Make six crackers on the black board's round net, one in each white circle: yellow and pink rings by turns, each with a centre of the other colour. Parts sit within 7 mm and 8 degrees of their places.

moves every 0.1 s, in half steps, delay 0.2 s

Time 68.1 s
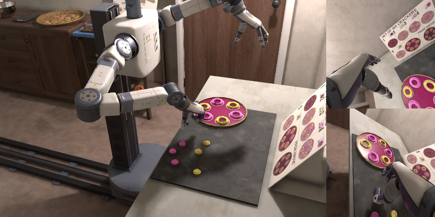C533 R522704535500600500583500556025t516519606i516575608m506543574r490540566l479539560e425647498 L588630576500600500408500539096t515512623i521394624m504394625r487393622l472396602e567601668

R472514454500458500500
R470514455500460500500
R470518455498458501500
R473520460498458501500
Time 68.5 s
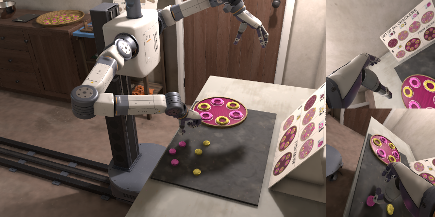C533 R516707526501600500563500577025t516519606i516575608m506543574r490540566l479539560e423645498 L588630576500600500408500539096t515512623i521394624m504394625r487393622l472396602e567601668

R479520466500458500500
R484516475500464500500
R490512483500472500500
R494508490498482501500
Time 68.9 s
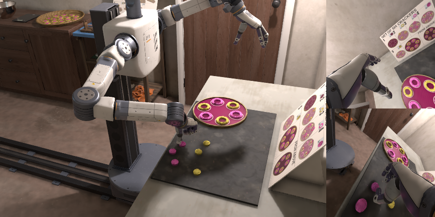C533 R511710519501600500540500592025t516519606i516575608m506543574r490540566l479539560e425648498 L588630576500600500408500539096t515512623i521394624m504394625r487393622l472396602e567601668

R497506495499488503500
R498504497
R499502498500498500500
hold
